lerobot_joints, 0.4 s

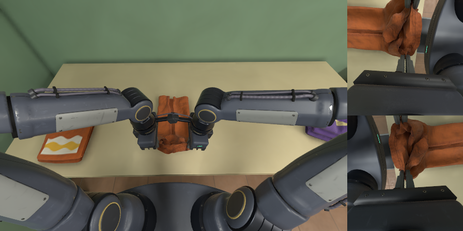R joints 26 23 72 126 -35 61 -23, 285 -61 165, 0 14 -99, 100 0 0, 4. L joints -4 11 33 126 -20 54 -40, 288 64 165, 0 -13 -99, -100 0 0, 3. Torso joints 477. Base. Head 0 54. Camera 44 0 680, 58 0 -81, 0 -100 0
{"right_j1.pos": 26.4, "right_j2.pos": 23.3, "right_j3.pos": 72.3, "right_j4.pos": 126.1, "right_j5.pos": -35.0, "right_j6.pos": 61.3, "right_j7.pos": -22.6, "right_grip.pos": 4, "left_j1.pos": -4.1, "left_j2.pos": 10.8, "left_j3.pos": 33.2, "left_j4.pos": 126.0, "left_j5.pos": -19.6, "left_j6.pos": 54.1, "left_j7.pos": -40.0, "left_grip.pos": 3, "t1.pos": 476.7, "forward.pos": 0.0, "left.pos": 0.0, "turn_left.pos": 0.0, "pan.pos": -0.1, "tilt.pos": 54.4}

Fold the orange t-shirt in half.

{"right_j1.pos": 26.4, "right_j2.pos": 23.6, "right_j3.pos": 72.2, "right_j4.pos": 125.3, "right_j5.pos": -34.8, "right_j6.pos": 62.0, "right_j7.pos": -22.9, "right_grip.pos": 0, "left_j1.pos": -3.9, "left_j2.pos": 11.0, "left_j3.pos": 33.2, "left_j4.pos": 125.2, "left_j5.pos": -19.3, "left_j6.pos": 54.9, "left_j7.pos": -40.3, "left_grip.pos": 5, "t1.pos": 476.8, "forward.pos": 0.0, "left.pos": 0.0, "turn_left.pos": 0.0, "pan.pos": -0.1, "tilt.pos": 54.3}
